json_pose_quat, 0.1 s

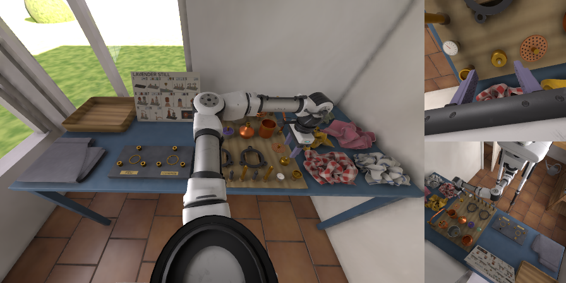R 663 -333 126, 0 0 -100, 100 0 0, 64. Base. Camera 249 2 613, 68 2 -74, 3 -100 0
{"arm": {"position": [0.663, -0.333, 0.126], "rotation": [0.000, 0.708, 0.706, 0.001], "gripper": 0.064}, "base": [0.000, 0.000, 0.000]}

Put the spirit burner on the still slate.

{"arm": {"position": [0.666, -0.355, 0.093], "rotation": [0.004, 0.706, 0.708, 0.000]}}
